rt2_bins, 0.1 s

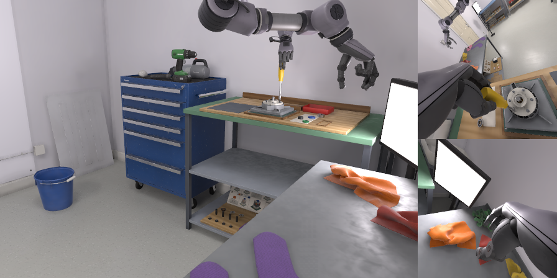R 380 -400 1121, 0 0 -100, 98 -18 0, 53, tips 15 13 124, 24 81 125, 5 81 126, -11 40 66, -27 38 59. L 468 426 1111, 4 -3 -100, 36 93 -2, 18, tips 16 -28 124, 22 -63 126, 5 -59 125, -12 -43 56, -28 -40 51. Base. Camera -215 -1330 1243, 15 95 -29, 99 -15 1

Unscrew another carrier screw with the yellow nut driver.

0 128 128 128 128 128 128 114 128 128 128 128 128 128 128 128 128 128 128 128 128 128 128 129 128 128 129 128 171 245 128 128 128 128 128 128 128 128 128 128 128 128 128 128 128 128 128 128
